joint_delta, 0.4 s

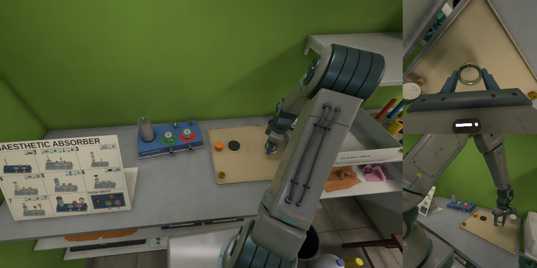R joints 38 36 9 108 -8 36 -74, 481 -252 63, 1 0 -100, -76 65 -1, 56. Torso joints 592. Base. Camera 2 139 723, 67 -10 -73, -15 -99 0

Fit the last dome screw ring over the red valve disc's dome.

R460478549514462517435490 B500500500
